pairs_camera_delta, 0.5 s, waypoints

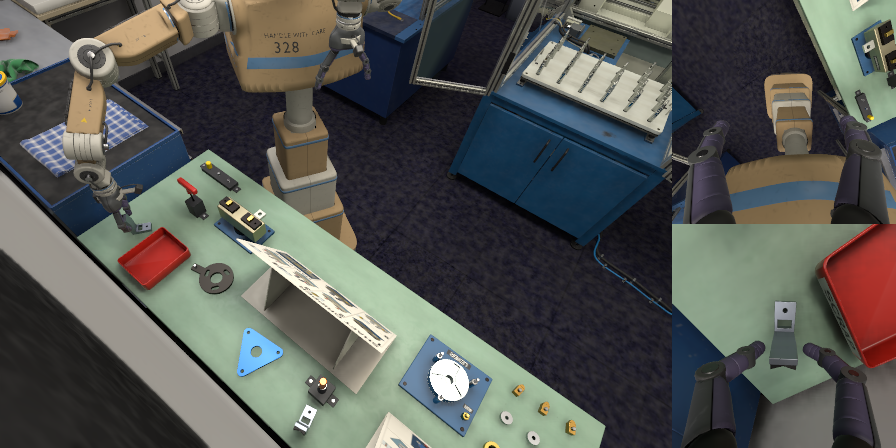R -640 -13 1113, -6 56 82, 28 80 -53, 44, tips 0 -30 146, 0 30 147. L 21 -398 995, -6 57 82, -93 27 -26, 126, tips 0 75 146, 0 -74 147. Base. Camera 1004, 6 -57 -82

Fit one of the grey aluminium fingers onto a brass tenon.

R: position x=-2 y=+9 z=+13 rotation rx=-0.3 ry=+0.3 rz=-0.2 grip=-13 thumb thumb_x=+0 thumb_y=+7 thumb_z=+0 index index_x=+0 index_y=-7 index_z=+0 | L: position x=+0 y=+0 z=+0 rotation rx=-0.1 ry=+0.0 rz=+0.0 | base forward=-1 left=+0 turn_left=+0.0
